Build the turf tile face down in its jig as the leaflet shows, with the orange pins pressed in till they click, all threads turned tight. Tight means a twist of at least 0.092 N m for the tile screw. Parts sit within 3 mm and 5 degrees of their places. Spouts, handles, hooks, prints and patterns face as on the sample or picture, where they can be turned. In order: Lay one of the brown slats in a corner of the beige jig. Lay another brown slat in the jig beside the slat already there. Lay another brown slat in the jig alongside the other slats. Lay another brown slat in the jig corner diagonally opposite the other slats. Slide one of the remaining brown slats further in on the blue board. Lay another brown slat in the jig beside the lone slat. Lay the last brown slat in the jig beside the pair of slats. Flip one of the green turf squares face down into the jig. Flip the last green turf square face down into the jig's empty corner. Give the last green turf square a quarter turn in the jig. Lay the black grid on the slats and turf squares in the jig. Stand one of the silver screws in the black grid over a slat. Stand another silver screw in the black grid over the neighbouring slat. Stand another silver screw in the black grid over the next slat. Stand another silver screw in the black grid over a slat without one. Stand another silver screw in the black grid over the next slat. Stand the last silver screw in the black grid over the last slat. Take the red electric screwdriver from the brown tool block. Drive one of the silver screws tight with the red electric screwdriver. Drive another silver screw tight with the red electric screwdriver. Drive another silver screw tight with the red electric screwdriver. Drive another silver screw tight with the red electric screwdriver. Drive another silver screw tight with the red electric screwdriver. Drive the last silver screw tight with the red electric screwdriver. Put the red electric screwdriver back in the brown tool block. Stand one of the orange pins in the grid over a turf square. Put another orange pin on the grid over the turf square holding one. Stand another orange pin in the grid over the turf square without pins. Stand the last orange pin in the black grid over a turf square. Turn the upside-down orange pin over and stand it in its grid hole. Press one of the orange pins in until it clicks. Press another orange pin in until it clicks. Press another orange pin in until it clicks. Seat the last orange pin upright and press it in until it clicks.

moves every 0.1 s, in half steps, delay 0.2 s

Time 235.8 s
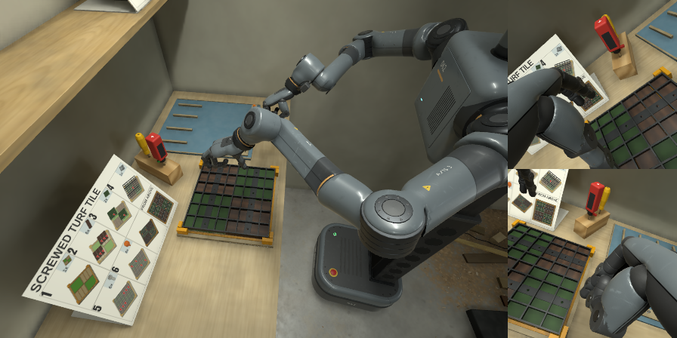C551 R519654424501593464402508518000t524544581i523547624m506544575r487540567e608616501 L480652380500600502599501486094t517508623i529399625m506397625r487460567e558598300

R492504507 B538499473
B538499476
B529500483
R505496496 B515500494
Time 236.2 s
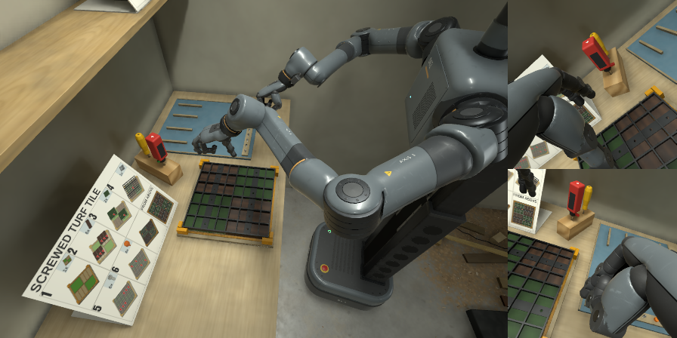C551 R510654437498593464404508526000t524544581i523547624m506544575r487540567e605616506 L468652396500600503598501479094t517508623i529399625m506397625r487460567e543598309

B507500508
B511501523
R524490486 L525488484 B520501539
R504498493 B528502554
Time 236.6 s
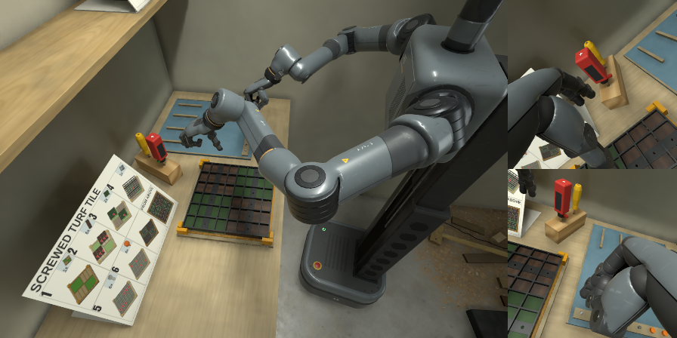C551 R501655441499593464404509526000t523544581i523547624m506544575r487540567e601615510 L459653401501600502598500478094t517508623i529399625m506397625r487460567e533597313

B535503565
L466522506 B539503571
B539503569
R504496493500498500500 B535503564
